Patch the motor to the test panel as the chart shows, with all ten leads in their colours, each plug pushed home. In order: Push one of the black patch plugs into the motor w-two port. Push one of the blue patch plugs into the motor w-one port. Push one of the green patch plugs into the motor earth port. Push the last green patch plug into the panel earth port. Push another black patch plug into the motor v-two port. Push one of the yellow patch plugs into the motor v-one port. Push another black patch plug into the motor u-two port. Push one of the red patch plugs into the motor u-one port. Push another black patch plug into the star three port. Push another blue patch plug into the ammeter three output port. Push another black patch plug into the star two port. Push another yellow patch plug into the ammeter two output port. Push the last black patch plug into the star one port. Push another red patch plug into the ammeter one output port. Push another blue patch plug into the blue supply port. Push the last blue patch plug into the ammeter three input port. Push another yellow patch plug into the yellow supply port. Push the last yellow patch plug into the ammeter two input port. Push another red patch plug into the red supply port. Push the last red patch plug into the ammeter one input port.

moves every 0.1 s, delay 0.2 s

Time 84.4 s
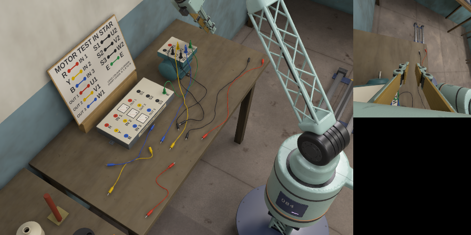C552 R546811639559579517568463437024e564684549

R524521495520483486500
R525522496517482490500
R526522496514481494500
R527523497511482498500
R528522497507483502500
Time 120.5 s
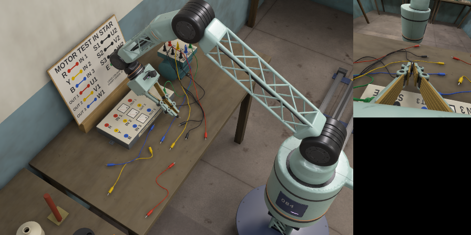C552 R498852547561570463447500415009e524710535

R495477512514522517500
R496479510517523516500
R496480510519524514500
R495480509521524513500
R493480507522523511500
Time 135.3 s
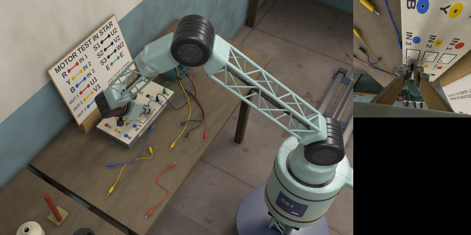C552 R468850545534576555416498555010e517697486

hold
hold
hold
R500500500500500500514
hold
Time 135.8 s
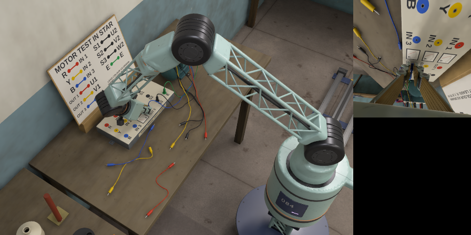C552 R468850545534576555416498555010e517697486

hold
hold
hold
R498495497
R496489493501500500500
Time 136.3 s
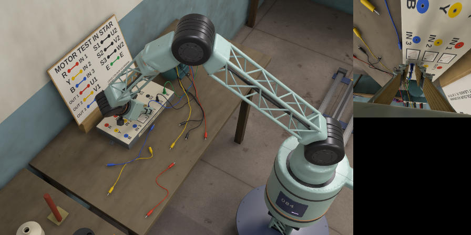C552 R468850545534577555416498555024e517697486

R494483489
R492479487
R495476489497501502500
R500475492493502504500
R513479498487504508500
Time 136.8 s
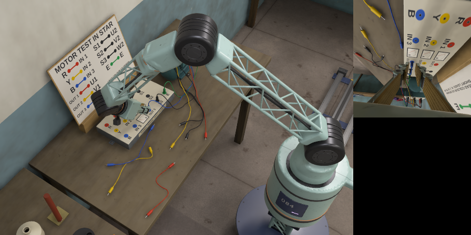C552 R465840540533577554417497555024e520692482

R523486499482506512500
R530491501478508515500
R530495501476508517500
R528497502477508517500
R526500502478508517500
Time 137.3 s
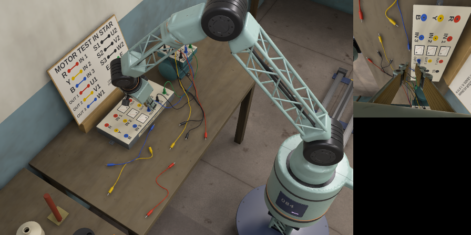C552 R476833539517595525423497564024e545672493

R524503502480507516500
R521503503483506515500
R518505502485506513500
R517506502487505512500
R517507502488505512500
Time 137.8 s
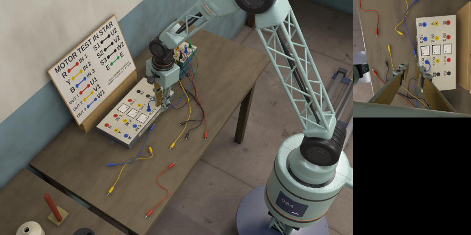C552 R488834539490599493432498573024e566663507

R516507502488505512500
R515508502489504511500
R515508502489504511500
R516509501489504512500
R516511501489504513500
